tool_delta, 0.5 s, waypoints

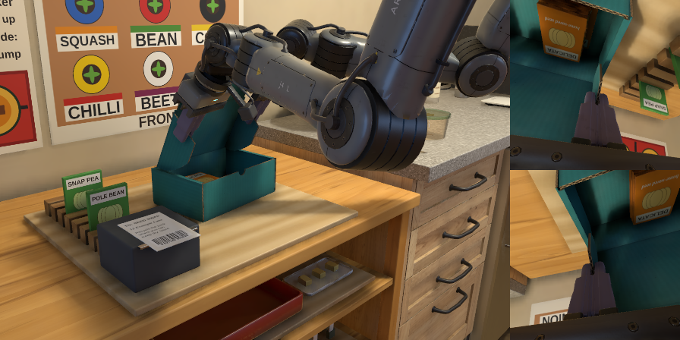R -9 225 1064, -43 81 39, -71 -4 -70, 3. L -137 226 913, -46 81 36, -59 4 -81, 3. Base. Camera 406, 0 31 95, 100 -1 0

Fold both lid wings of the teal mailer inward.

R554494526495447493503 L553506525505447506503 B500500500
